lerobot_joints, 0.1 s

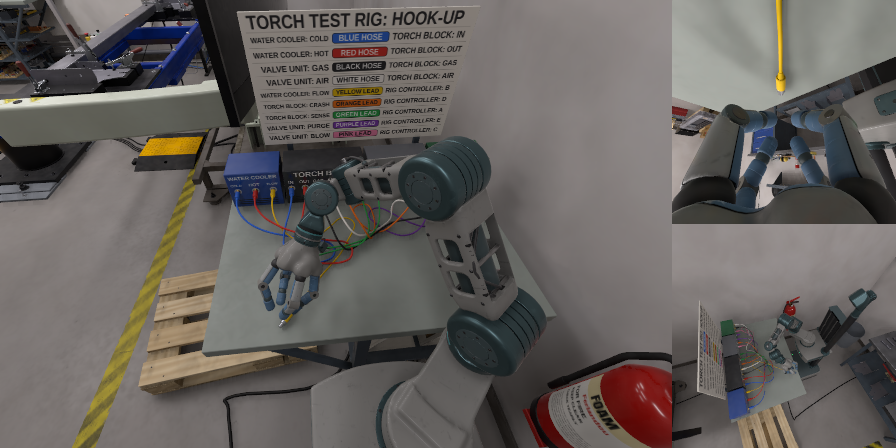R joints 48 -82 33 101 -60 44 -108, 311 247 89, -52 40 -75, -85 -22 48, 33, tips 0 -26 157, 26 0 158, 0 26 158, -26 0 157. Torso joints 578. Base. Head -6 49. Camera 18 156 687, 66 -7 -75, -10 -100 0
{"j1.pos": 47.8, "j2.pos": -81.8, "j3.pos": 32.6, "j4.pos": 101.0, "j5.pos": -59.8, "j6.pos": 43.5, "j7.pos": -108.3, "grip.pos": 20, "thumb_x.pos": 0.0, "thumb_y.pos": -25.9, "thumb_z.pos": 157.3, "index_x.pos": 26.5, "index_y.pos": 0.0, "index_z.pos": 157.6, "middle_x.pos": 0.0, "middle_y.pos": 25.9, "middle_z.pos": 157.7, "ring_x.pos": -26.0, "ring_y.pos": 0.0, "ring_z.pos": 157.5, "t1.pos": 577.8, "forward.pos": 0.0, "left.pos": 0.0, "turn_left.pos": 0.0, "pan.pos": -5.7, "tilt.pos": 48.6}

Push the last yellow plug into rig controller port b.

{"j1.pos": 48.0, "j2.pos": -83.5, "j3.pos": 34.8, "j4.pos": 101.8, "j5.pos": -57.5, "j6.pos": 40.6, "j7.pos": -111.4, "grip.pos": 20, "thumb_x.pos": 0.0, "thumb_y.pos": -26.5, "thumb_z.pos": 156.9, "index_x.pos": 26.5, "index_y.pos": 0.0, "index_z.pos": 157.6, "middle_x.pos": 0.0, "middle_y.pos": 25.9, "middle_z.pos": 157.8, "ring_x.pos": -25.6, "ring_y.pos": 0.0, "ring_z.pos": 156.9, "t1.pos": 577.9, "forward.pos": 0.0, "left.pos": 0.0, "turn_left.pos": 0.0, "pan.pos": -5.8, "tilt.pos": 48.6}
